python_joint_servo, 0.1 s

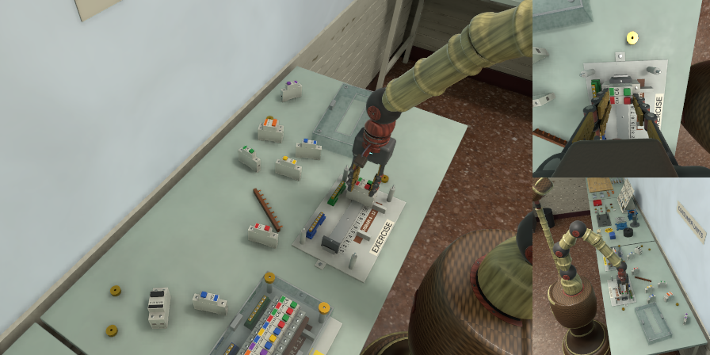R joints 28 0 32 114 0 33 74, 407 -196 79, 1 -1 -100, -98 20 -1, 43. Torso joints 246. Base. Camera 390 632 975, 23 -63 -74, -94 -34 0
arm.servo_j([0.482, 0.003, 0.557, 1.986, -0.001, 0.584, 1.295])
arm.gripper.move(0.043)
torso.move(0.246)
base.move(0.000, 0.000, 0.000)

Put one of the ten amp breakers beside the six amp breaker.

arm.servo_j([0.481, 0.032, 0.582, 1.979, -0.001, 0.538, 1.296])
arm.gripper.move(0.033)
